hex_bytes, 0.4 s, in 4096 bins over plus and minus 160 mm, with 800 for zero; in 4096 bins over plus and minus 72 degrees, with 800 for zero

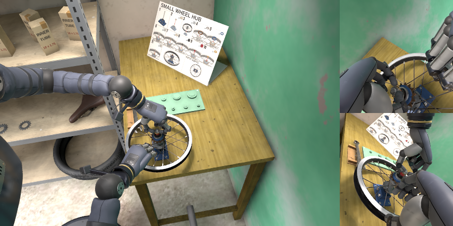R -149 782 434, 13 94 32, 36 -34 87, 40, tips 15 20 124, 21 75 125, 4 74 126, -12 75 122, -27 77 109. L -94 770 539, 0 100 -7, -98 1 19, 6, tips 22 -32 105, 19 -61 108, 6 -45 63, -10 -42 56, -22 -42 51. Base. Camera 897, -5 77 63, 100 6 0

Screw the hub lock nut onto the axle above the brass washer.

800800800800800800947800800800800800800800800800800800800800800800800800800800800800DF57C881A80E7FC7CB7FF8008058718028108607F981984B800800800
